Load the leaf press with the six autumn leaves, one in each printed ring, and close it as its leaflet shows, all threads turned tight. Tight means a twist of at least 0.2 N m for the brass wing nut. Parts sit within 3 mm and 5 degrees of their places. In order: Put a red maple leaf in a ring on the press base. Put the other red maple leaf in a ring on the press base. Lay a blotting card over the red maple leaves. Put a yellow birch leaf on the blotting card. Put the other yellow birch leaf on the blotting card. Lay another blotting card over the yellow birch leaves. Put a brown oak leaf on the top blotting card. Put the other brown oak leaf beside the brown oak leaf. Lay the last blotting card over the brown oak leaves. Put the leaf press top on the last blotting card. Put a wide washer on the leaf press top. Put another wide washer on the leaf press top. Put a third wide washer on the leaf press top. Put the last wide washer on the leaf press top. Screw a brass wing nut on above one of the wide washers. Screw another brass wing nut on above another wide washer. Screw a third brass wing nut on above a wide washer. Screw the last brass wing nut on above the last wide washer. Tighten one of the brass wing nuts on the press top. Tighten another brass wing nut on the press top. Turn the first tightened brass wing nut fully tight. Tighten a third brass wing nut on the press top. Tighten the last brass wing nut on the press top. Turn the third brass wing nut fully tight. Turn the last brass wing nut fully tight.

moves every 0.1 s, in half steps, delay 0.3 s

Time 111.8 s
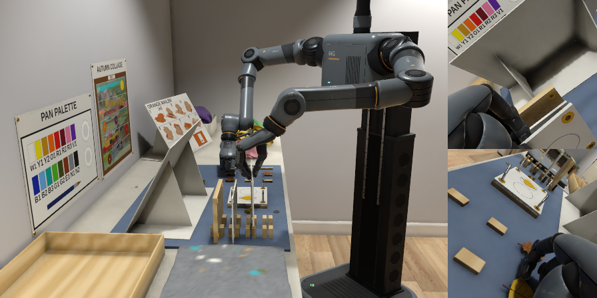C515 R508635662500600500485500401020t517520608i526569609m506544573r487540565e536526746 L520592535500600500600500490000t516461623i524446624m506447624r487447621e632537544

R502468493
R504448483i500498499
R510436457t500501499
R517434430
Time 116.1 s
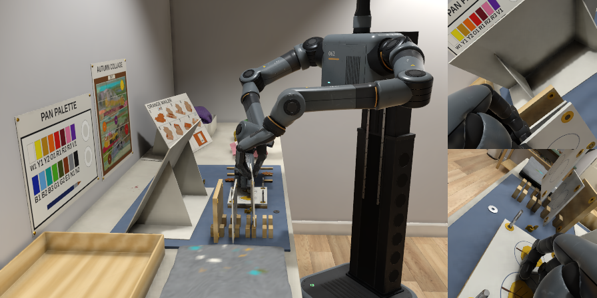C515 R522632603503600499479500402023t517518607i526571609m506544573r487540565e532547709 L520592535500600500600500490000t517461623i524446624m506447625r487448620e632537544

R467456575501512502500e494460570 L526452580466532503500
R459476593500514500500e502464580 L523466588463536503500
R456492596500514500500t500500499e511474577 L516482589464536504500t506466482i498519491m500510495r500505498
R454508597501516502500e516482571 L513494589464536501500
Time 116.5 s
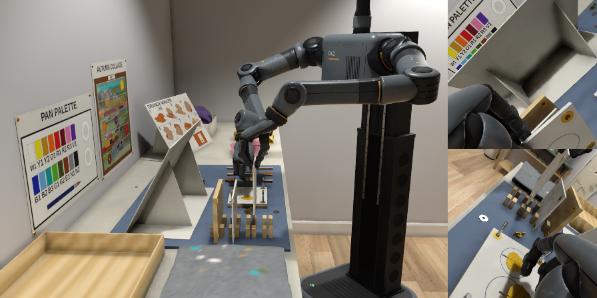C515 R519620610502600499475500403028t517514608i526574609m506544573r487540565e530538720 L524584545497599484597499475000t517461623i524446624m506447625r487448620e638533542

R454518594501516502500e520488567 L514498588464538501500
R459528590501514502500t500502500i500502500m500500501r500500501 L513498583463538503500
R464532584501512502500m500500502 L515500579464536504500
R471534564503510500500t500502500r500500502 L514506569466536503500i498521490m500511494
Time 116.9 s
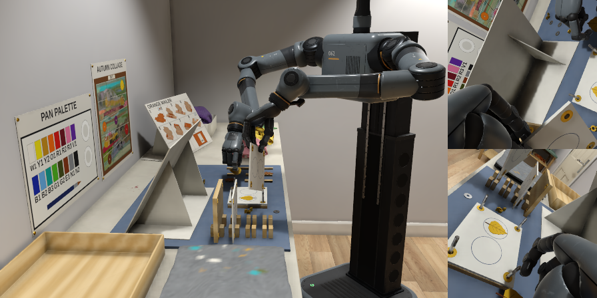C515 R509619630501600499464499407028t517515608i526574609m506544573r487540565e533534736 L527580564487591460587491451000t517460623i524445624m506447625r487448620e638533542

R480530544503508500500 L513514555464536501500
R490520522500504500500 L513518539463536503500
L516522531463538503500
L516524525464538501500e498502501
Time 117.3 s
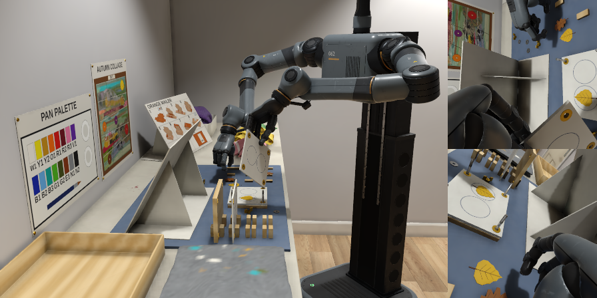C515 R502625645500600500457500410027t517516608i527575609m506544574r487540566e536535743 L529580578473579445573479435000t517460623i524445625m506447625r487449620e635534543

L514524525466536503500e500502500
L514524525464536504500e498504501
L514524525463536503500
L514522525463536503500
